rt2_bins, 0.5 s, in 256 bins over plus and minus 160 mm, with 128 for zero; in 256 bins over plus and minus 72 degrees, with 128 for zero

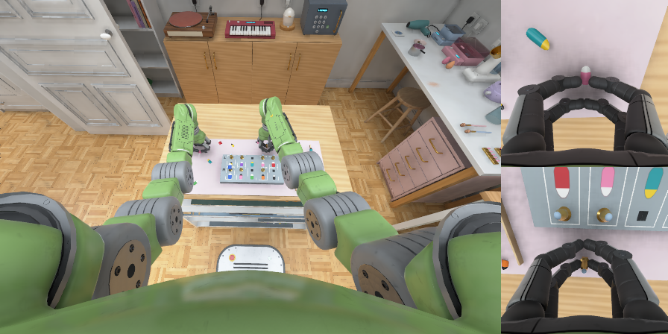R 628 -72 42, -2 -3 -100, -5 100 -3, 0, tips 18 -7 146, 18 6 146, -18 12 147, -18 -13 147. L 628 271 18, 3 -1 -100, 7 100 0, 8, tips 18 13 131, 18 -11 131, -18 -6 130, -18 6 130. Base. Camera 100 3 790, 48 1 -88, 2 -100 0

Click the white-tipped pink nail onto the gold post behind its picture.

0 129 128 124 128 128 128 253 128 123 128 128 135 129 128 133 129 128 124 129 128 128 128 128 128 128 255 128 128 128 128 128 128 128 128 128 128 128 128 128 128 128
